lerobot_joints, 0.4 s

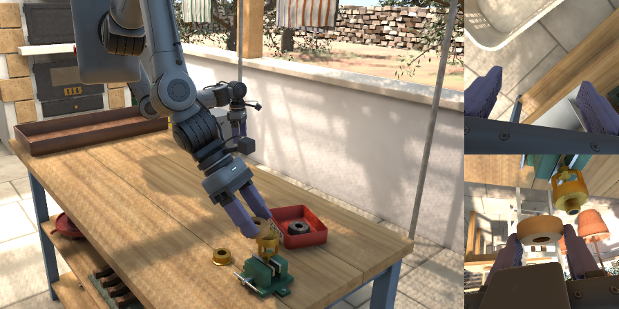R joints -9 127 -80 104 24 -9 -36, 215 -788 963, 45 -44 -77, 70 71 0, 54. L joints 14 -2 -5 88 18 -98 133, 525 210 778, 7 -6 -100, -58 -82 1, 94. Torso joints 419. Camera -48 -1444 1370, 29 89 -36, 95 -31 1
{"right_j1.pos": -8.8, "right_j2.pos": 127.3, "right_j3.pos": -79.5, "right_j4.pos": 104.0, "right_j5.pos": 24.3, "right_j6.pos": -8.8, "right_j7.pos": -35.9, "right_grip.pos": 58, "left_j1.pos": 14.5, "left_j2.pos": -1.7, "left_j3.pos": -5.4, "left_j4.pos": 87.5, "left_j5.pos": 18.3, "left_j6.pos": -98.3, "left_j7.pos": 132.5, "left_grip.pos": 100, "t1.pos": 419.3}

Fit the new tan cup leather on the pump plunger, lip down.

{"right_j1.pos": -12.1, "right_j2.pos": 128.5, "right_j3.pos": -58.7, "right_j4.pos": 110.6, "right_j5.pos": -8.3, "right_j6.pos": -22.0, "right_j7.pos": -7.6, "right_grip.pos": 47, "left_j1.pos": 14.4, "left_j2.pos": -1.8, "left_j3.pos": -5.4, "left_j4.pos": 87.6, "left_j5.pos": 18.3, "left_j6.pos": -98.3, "left_j7.pos": 132.5, "left_grip.pos": 100, "t1.pos": 419.3}
